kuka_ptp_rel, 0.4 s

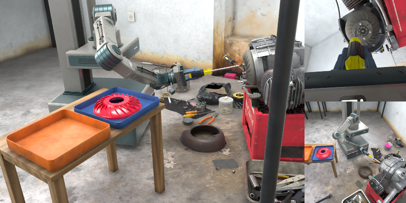R joints 71 103 41 120 -67 -71 64, 557 -54 395, 97 12 18, 11 44 -89, 31. Torso joints 123. Base. Camera 746 -1589 952, -25 87 -42, 97 25 -6

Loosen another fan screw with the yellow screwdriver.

PTP_REL {A1 0.85, A2 1.08, A3 1.04, A4 -0.23, A5 -0.23, A6 1.80, A7 6.29}
GRIP(21.0)
